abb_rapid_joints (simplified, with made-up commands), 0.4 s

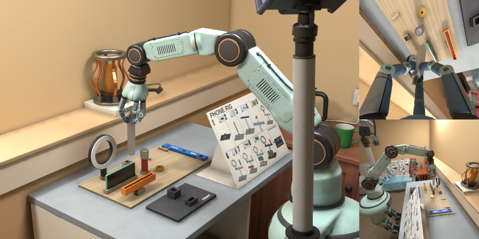R joints -7 36 65 -2 64 -112, 644 79 1106, 18 0 -98, -49 87 -9, 13, tips 0 -16 145, 9 6 144, -14 9 145. Torso joints 307. Base. Camera -494 1313 1719, 56 -75 -34, -80 -60 1
MoveAbsJ [-7.5,35.7,64.9,-2.1,63.7,-111.9], v10, fine, tool0;
g_MoveTo 13.2;
Set_thumb [0.0,-16.4,145.0];
Set_index [9.3,5.8,143.6];
Set_middle [-13.9,8.8,145.1];
Set_torso [306.7];
Set_base [0.0,0.0,0.0];

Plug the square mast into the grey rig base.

MoveAbsJ [-11.1,21.4,91.2,-3.8,52.6,-106.4], v300, fine, tool0;
g_MoveTo 28.8;
Set_thumb [-1.0,18.5,119.2];
Set_index [-16.1,-10.2,123.1];
Set_middle [21.2,-20.7,106.7];
